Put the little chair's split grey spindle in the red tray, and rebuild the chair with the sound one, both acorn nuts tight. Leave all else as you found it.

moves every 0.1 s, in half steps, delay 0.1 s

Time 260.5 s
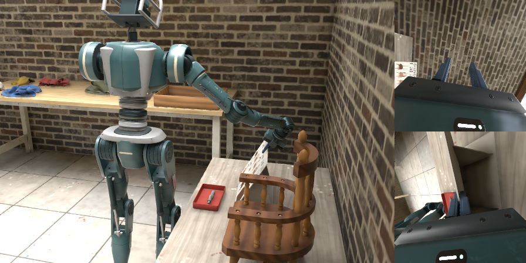C518 R584676707460582542585550483003e541607656 L485579831600500506500400500044e378555778

R480498433
R480498433
R479500433
R479500433
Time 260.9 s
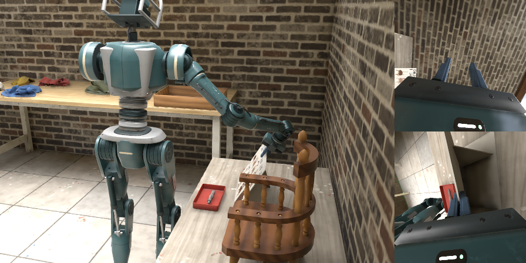C518 R580676692460582542585550483003e536607644 L485579831600500506500400500044e378555778

R480498433
R480500433
R480498433501498502500
R480500433
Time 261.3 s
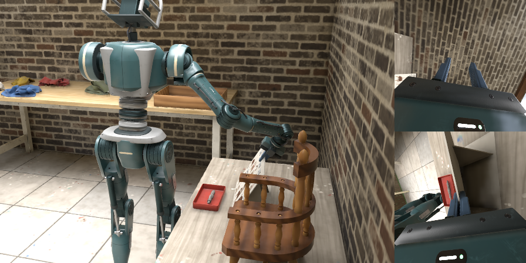C518 R576676678461582541585550483003e530606634 L485579831600500506500400500044e378555778

R480498433
R480500433
R483498438
R484500448
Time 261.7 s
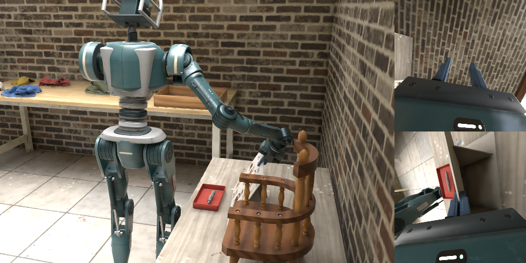C518 R572676664460582541585550484003e526604627 L485579831600500506500400500044e378555778

R489502466
R495504481
R499504492501500502500
R499502498
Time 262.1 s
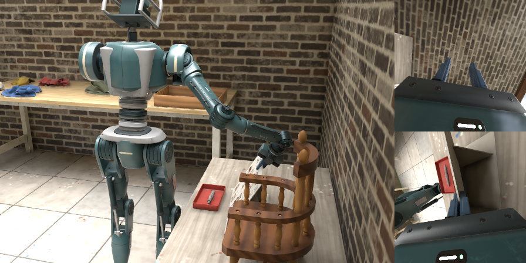C518 R570676656460582541585550483003e523603624 L485579831600500506500400500044e378555778

hold
hold
R500500500500500500500
hold
hold
hold
R500498500
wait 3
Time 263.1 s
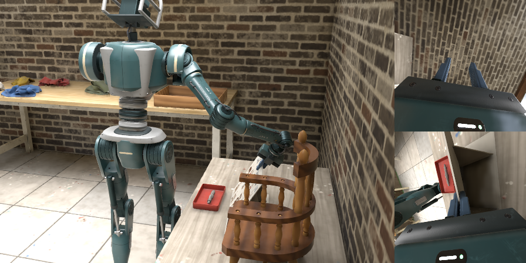C518 R570676656460582541585550483003e523603624 L485579831600500506500400500044e378555778

R500498500500500500527
R500500500
hold
hold
hold
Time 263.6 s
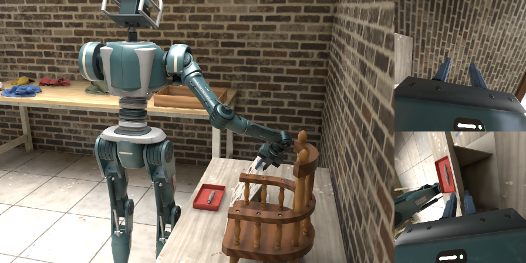C518 R570676656460582541585550483022e523603624 L485579831600500506500400500044e378555778

hold
hold
R503496497
R506488493
R513472484501500502500
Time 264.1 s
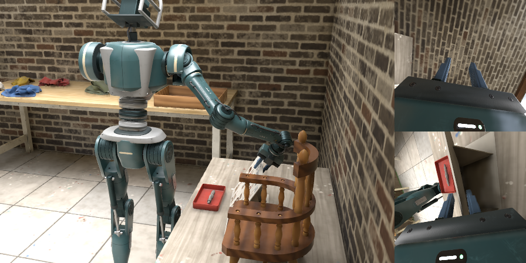C518 R570676655460582541585550483030e524602624 L485579831600500506500400500044e378555778

R519456478501500502540
R501450480500500500540
R465454492500500500540
R428462502500500500540
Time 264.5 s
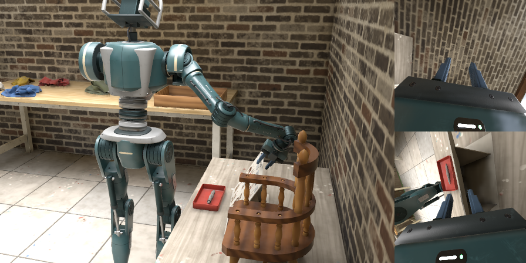C518 R572668652459582541585550483040e524599622 L485579831600500506500400500044e378555778

R407466510500500500540
R404472511501500502540
R413476512503500501540e415510475
R433482511503500501533e432518490
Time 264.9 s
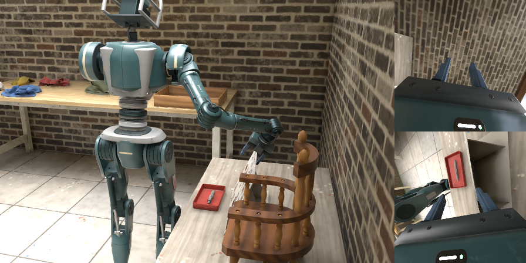C518 R555661653460582541585550483077e508598611 L485579831600500506500400500044e378555778

R453488507e455512496
R476494505
R490498502
hold
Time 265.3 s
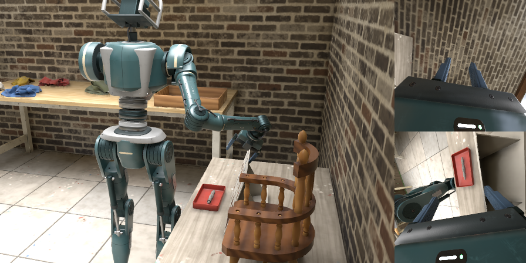C518 R545658655460582541585550483110e497600609 L485579831600500506500400500044e378555778

hold
R502500499
R508502499
R516506496
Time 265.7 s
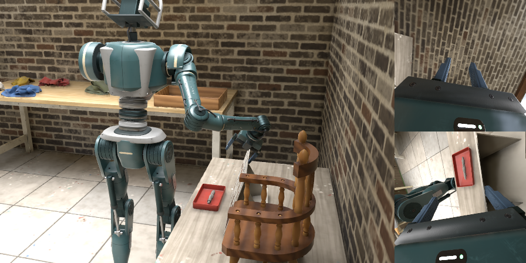C518 R545658655460582541585550484110e497600609 L485579831600500506500400500044e378555778

R522510496
R526512494
R526512496
R526512496
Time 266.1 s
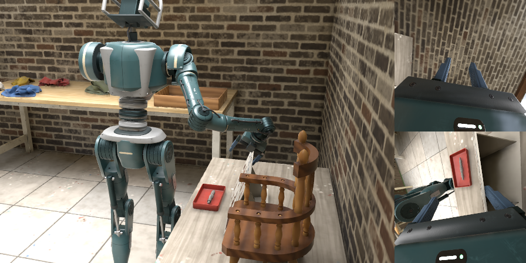C518 R550660654460582542585550484110e501600611 L485579831600500506500400500044e378555778

R524512495
R524512495
R524512495
R522510496
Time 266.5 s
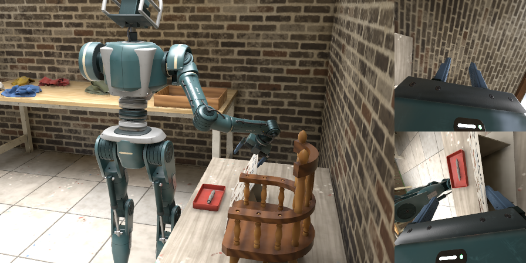C518 R555663653459581542585551484110e506601613 L485579831600500506500400500044e378555778

R520510497
R520512497
R522512496
R524514495
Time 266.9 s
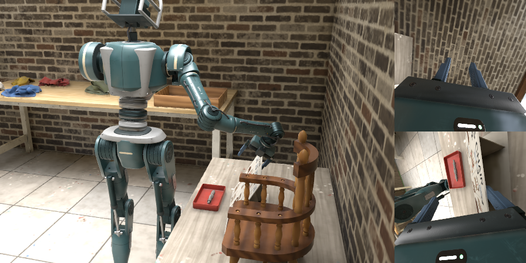C518 R559665652460581542585551484110e510601615 L485579831600500506500400500044e378555778

R526516494
R527514492
R528498489
R527480485
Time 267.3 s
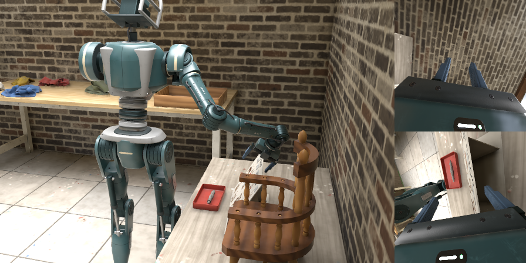C518 R565668651459581542585551484110e515602618 L485579831600500506500400500044e378555778

R525458482
R520442479
R505428485
R491420493
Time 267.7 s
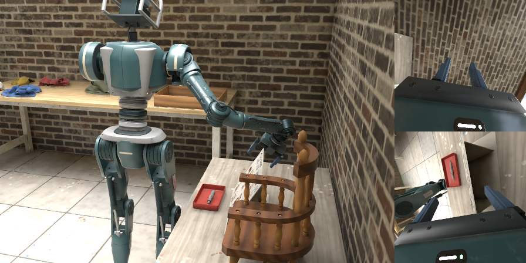C518 R569658647460581542585550484110e519598617 L485579831600500506500400500044e378555778

R481416501
R478420504
R481438505
R486458503
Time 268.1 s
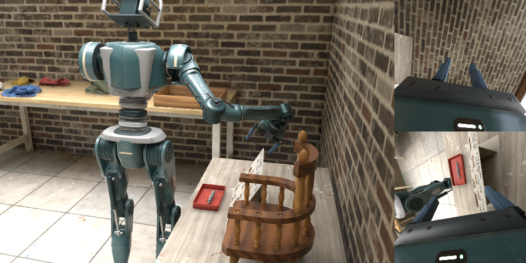C518 R566641647460582541585550484110e515593611 L485579831600500506500400500044e378555778

R494480500
R498494501
hold
hold
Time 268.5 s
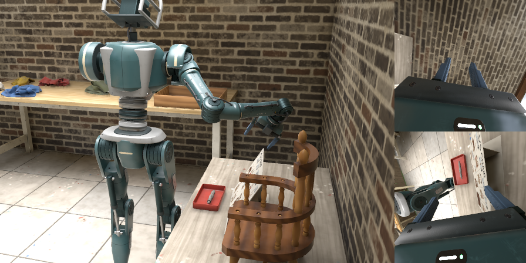C518 R564637647460582541585550484110e513591610 L485579831600500506500400500044e378555778

hold
hold
hold
hold
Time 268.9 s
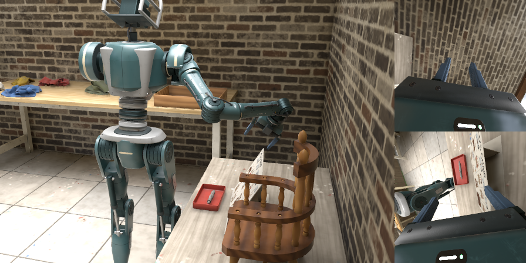C518 R564637647460582542585550484110e513592610 L485579831600500506500400500044e378555778

hold
hold
hold
hold
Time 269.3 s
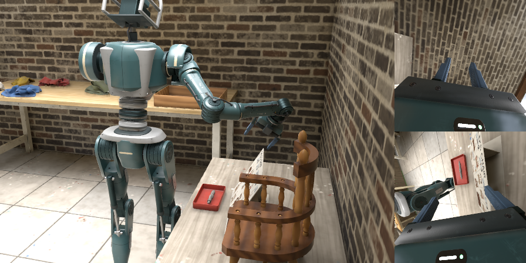C518 R564637647460582542585550484110e513592610 L485579831600500506500400500044e378555778

done
